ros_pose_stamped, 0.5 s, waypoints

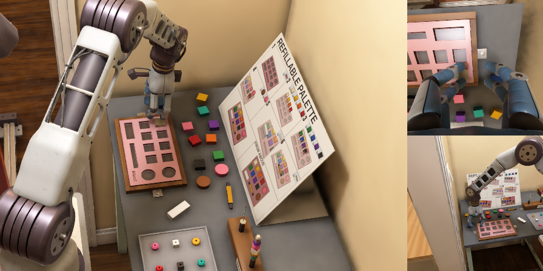R 606 529 48, -12 0 -99, 3 100 0, 36, tips 18 -26 147, 18 26 147, -18 26 147, -18 -26 149. Base. Camera 373 -773 1401, 19 65 -74, 98 -21 6
pose: {position: {x: 0.6064, y: 0.5292, z: 0.0483}, orientation: {x: -0.014, y: -0.998, z: 0.001, w: 0.061}}
gripper: {position: 0.0363}
thumb: {thumb_x: 0.0184, thumb_y: -0.0261, thumb_z: 0.1467}
index: {index_x: 0.0184, index_y: 0.0261, index_z: 0.1467}
middle: {middle_x: -0.0184, middle_y: 0.0257, middle_z: 0.1470}
ring: {ring_x: -0.0184, ring_y: -0.0264, ring_z: 0.1489}
base: {forward: 0.0000, left: 0.0000, turn_left: 0.000}

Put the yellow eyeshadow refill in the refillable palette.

pose: {position: {x: 0.7070, y: 0.5578, z: 0.0716}, orientation: {x: -0.125, y: -0.992, z: 0.003, w: 0.033}}
gripper: {position: 0.0365}
thumb: {thumb_x: 0.0184, thumb_y: -0.0264, thumb_z: 0.1467}
index: {index_x: 0.0184, index_y: 0.0262, index_z: 0.1466}
middle: {middle_x: -0.0184, middle_y: 0.0255, middle_z: 0.1471}
ring: {ring_x: -0.0184, ring_y: -0.0254, ring_z: 0.1479}
base: {forward: 0.0000, left: -0.0005, turn_left: 0.000}
